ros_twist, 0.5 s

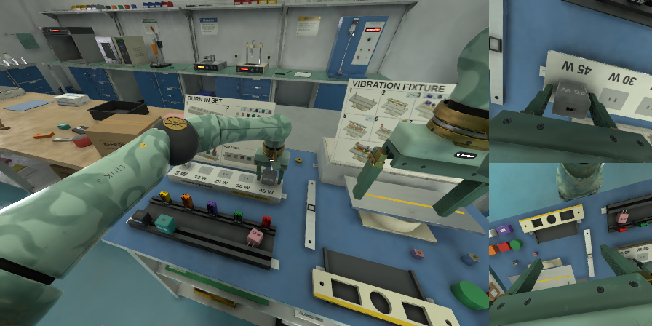R 413 -175 238, 0 0 -100, 0 100 0, 110. L 622 58 22, -1 0 -100, -1 100 0, 66. Base. Camera 176 24 455, 74 22 -63, 28 -96 0

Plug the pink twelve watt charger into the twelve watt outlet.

right_twist: {linear: {x: 0.000, y: 0.000, z: 0.000}, angular: {x: 0.00, y: 0.00, z: 0.00}}
right_gripper: {position: 0.110}
left_twist: {linear: {x: -0.045, y: -0.001, z: 0.052}, angular: {x: 0.00, y: 0.00, z: -0.03}}
left_gripper: {position: 0.066}
cmd_vel: {linear: {x: 0.000, y: 0.000}, angular: {z: 0.000}}
